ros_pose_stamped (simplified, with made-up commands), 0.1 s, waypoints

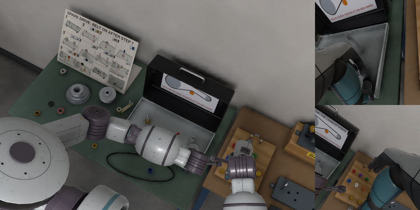R 521 -474 1116, 0 0 -100, 100 0 0, 119, tips 21 -14 152, 30 130 154, 6 130 155. L 535 -312 838, -13 -9 -99, -79 -59 16, 2, tips 24 -41 134, 27 -73 137, 9 -54 80. Base. Camera -144 -411 2537, 45 20 -87, 48 -88 5
right_pose: {position: {x: 0.5213, y: -0.4738, z: 1.1159}, orientation: {x: -0.708, y: -0.706, z: 0.003, w: 0.000}}
right_gripper: {position: 0.1190}
right_thumb: {thumb_x: 0.0213, thumb_y: -0.0136, thumb_z: 0.1519}
right_index: {index_x: 0.0299, index_y: 0.1296, index_z: 0.1536}
right_middle: {middle_x: 0.0058, middle_y: 0.1303, middle_z: 0.1545}
left_pose: {position: {x: 0.5350, y: -0.3124, z: 0.8379}, orientation: {x: 0.890, y: -0.449, z: -0.035, w: 0.071}}
left_gripper: {position: 0.0022}
left_thumb: {thumb_x: 0.0241, thumb_y: -0.0410, thumb_z: 0.1341}
left_index: {index_x: 0.0274, index_y: -0.0728, index_z: 0.1368}
left_middle: {middle_x: 0.0089, middle_y: -0.0545, middle_z: 0.0803}
base: {forward: 0.0000, left: 0.0000, turn_left: 0.000}

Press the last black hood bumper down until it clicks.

right_pose: {position: {x: 0.5205, y: -0.4736, z: 1.1153}, orientation: {x: -0.708, y: -0.706, z: 0.007, w: 0.002}}
right_thumb: {thumb_x: 0.0212, thumb_y: -0.0135, thumb_z: 0.1519}
left_pose: {position: {x: 0.5323, y: -0.3116, z: 0.8379}, orientation: {x: 0.892, y: -0.446, z: -0.034, w: 0.070}}
left_gripper: {position: 0.0032}
left_thumb: {thumb_x: 0.0227, thumb_y: -0.0410, thumb_z: 0.1340}
left_index: {index_x: 0.0274, index_y: -0.0738, index_z: 0.1368}
left_middle: {middle_x: 0.0089, middle_y: -0.0545, middle_z: 0.0833}
base: {forward: 0.0004, left: 0.0002, turn_left: -0.001}
